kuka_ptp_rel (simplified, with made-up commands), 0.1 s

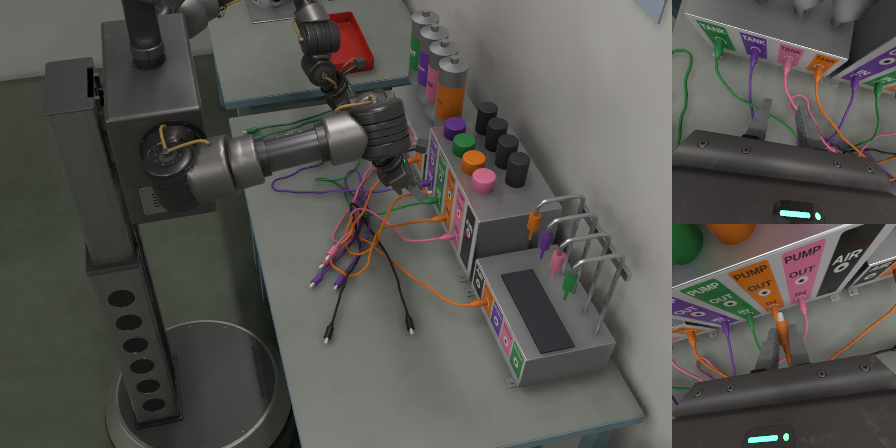R joints 101 7 -119 102 -65 -29 8, 601 -92 170, 56 -4 -82, -7 -100 0, 15. L joints 100 33 -121 121 -59 -40 -7, 554 233 159, 57 0 -82, 0 -100 0, 34. Torso joints 785. Base. Camera 108 -1380 1420, 16 69 -70, 97 -23 -1

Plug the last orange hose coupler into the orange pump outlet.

R: PTP_REL {A1 -1.28, A2 -0.10, A3 -0.46, A4 -2.47, A5 2.22, A6 -0.24, A7 -3.23}
R: GRIP(0.0)
L: PTP_REL {A1 0.03, A2 0.02, A3 -0.02, A4 0.13, A5 -0.06, A6 -0.07, A7 0.11}
